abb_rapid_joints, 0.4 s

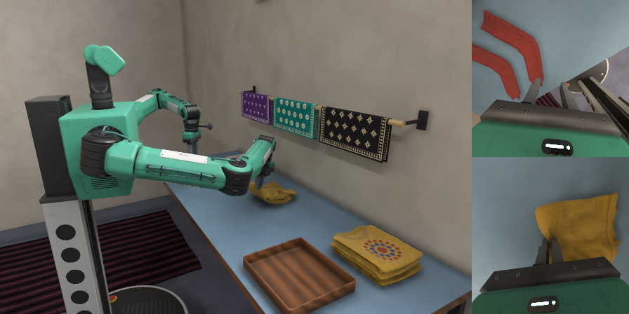R joints 77 12 -82 74 -94 83 -54, 642 41 80, -8 20 -98, 92 40 1, 6. L joints 109 68 -107 139 96 -85 39, 379 275 179, -2 -1 -100, -51 -86 2, 41. Torso joints 610. Base. Camera 278 -1190 637, 20 93 -31, 98 -22 -3
T_ROB_R: MoveAbsJ [76.7,12.2,-81.8,73.6,-94.1,83.3,-53.5], vmax, fine, tool0;
T_ROB_R: g_MoveTo 6.4;
T_ROB_L: MoveAbsJ [108.9,68.0,-107.1,138.8,95.8,-84.9,39.0], vmax, fine, tool0;
T_ROB_L: g_MoveTo 40.9;
Set_torso [609.6];
Set_base [0.0,0.0,0.0];

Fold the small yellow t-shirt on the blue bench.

T_ROB_R: MoveAbsJ [81.2,11.1,-79.6,72.3,-91.1,87.6,-53.3], vmax, fine, tool0;
T_ROB_R: g_MoveTo 7.6;
